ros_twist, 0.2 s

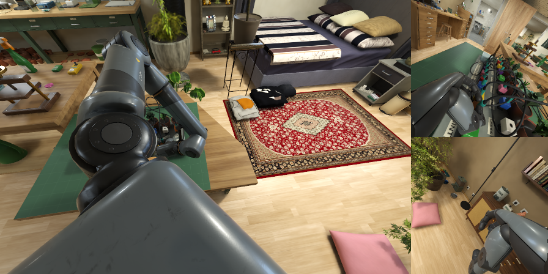R 391 -339 298, -1 0 -100, -20 -98 0, 28, tips 17 16 108, 27 77 109, 6 44 75, -13 40 67. L 228 459 63, 28 81 -51, 96 -21 18, 1, tips 15 -32 109, 25 -54 108, 6 -45 63, -14 -43 56. Base. Head 43 54. Camera 103 49 622, 42 40 -81, 68 -73 0

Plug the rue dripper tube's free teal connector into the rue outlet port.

right_twist: {linear: {x: 0.000, y: 0.000, z: 0.000}, angular: {x: 0.00, y: 0.00, z: 0.00}}
right_gripper: {position: 0.028}
right_thumb: {thumb_x: 0.000, thumb_y: 0.000, thumb_z: 0.000}
right_index: {index_x: 0.000, index_y: 0.000, index_z: 0.000}
right_middle: {middle_x: 0.000, middle_y: 0.000, middle_z: 0.000}
right_ring: {ring_x: 0.000, ring_y: 0.000, ring_z: 0.000}
left_twist: {linear: {x: 0.002, y: 0.001, z: -0.001}, angular: {x: 0.00, y: 0.00, z: 0.00}}
left_gripper: {position: 0.001}
left_thumb: {thumb_x: 0.000, thumb_y: 0.000, thumb_z: 0.000}
left_index: {index_x: 0.000, index_y: 0.000, index_z: 0.000}
left_middle: {middle_x: 0.000, middle_y: 0.000, middle_z: 0.000}
left_ring: {ring_x: 0.000, ring_y: 0.000, ring_z: 0.000}
cmd_vel: {linear: {x: 0.000, y: 0.000}, angular: {z: 0.00}}
head: {pan: 0.00, tilt: 0.00}
